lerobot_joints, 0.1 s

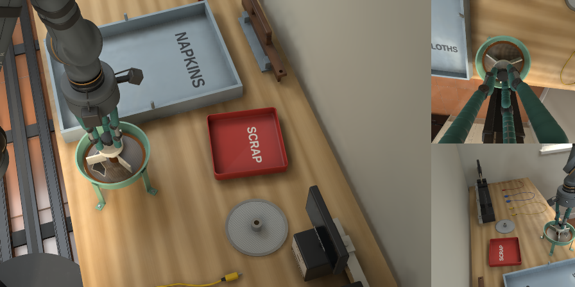R joints 31 -70 33 140 -1 8 165, 389 72 160, 0 0 -100, 78 -63 0, 28. Torso joints 865. Camera 452 -657 1187, 12 53 -84, 96 -28 -4
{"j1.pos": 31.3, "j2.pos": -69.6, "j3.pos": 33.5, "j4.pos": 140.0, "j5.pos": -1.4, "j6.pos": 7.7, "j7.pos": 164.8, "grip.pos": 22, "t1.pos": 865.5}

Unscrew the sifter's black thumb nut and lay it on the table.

{"j1.pos": 36.4, "j2.pos": -75.6, "j3.pos": 35.1, "j4.pos": 136.2, "j5.pos": -2.5, "j6.pos": 10.2, "j7.pos": 140.6, "grip.pos": 14, "t1.pos": 867.2}
